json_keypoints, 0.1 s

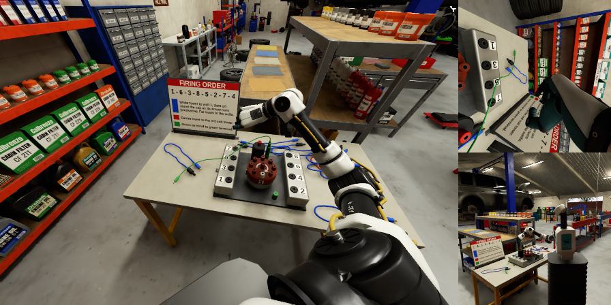R 535 -389 264, 67 -11 -73, 15 99 -1, 16, tips 17 26 106, 17 69 108, 6 44 74, -10 40 66, -22 39 60. Base. Head -30 42. Camera 72 -51 651, 63 -37 -69, -50 -87 1
{"arm": {"points": [454.8, -375.1, 351.5, 532.8, -406.4, 264.0, 538.1, -371.3, 263.5], "thumb": [16.9, 25.6, 106.4], "index": [17.2, 68.6, 107.9], "middle": [6.4, 43.5, 74.1], "ring": [-9.7, 40.0, 65.9], "little": [-21.6, 38.6, 59.9]}, "base": [0.0, 0.0, 0.000], "head": [-0.523, 0.735]}

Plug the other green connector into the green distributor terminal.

{"arm": {"points": [461.5, -371.9, 349.9, 538.9, -403.4, 261.9, 544.2, -368.7, 261.2], "thumb": [17.0, 25.7, 106.4], "middle": [6.4, 43.5, 74.2], "ring": [-9.7, 40.0, 65.7], "little": [-21.2, 39.1, 59.6]}, "base": [21.6, 27.0, 0.002]}
